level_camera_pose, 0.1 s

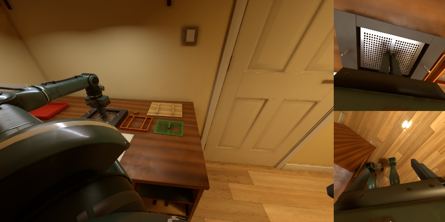R 365 246 48, 0 100 0, 71 0 -71, 110. L -371 385 526, 0 100 0, 99 0 -15, 5. Base. Head 45 34. Camera 413, 0 56 83, 100 0 0
R591562262500600500571500429110 L407596381500600500599500485005 B500500500 E500500

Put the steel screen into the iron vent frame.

L407597381500600500599500485000
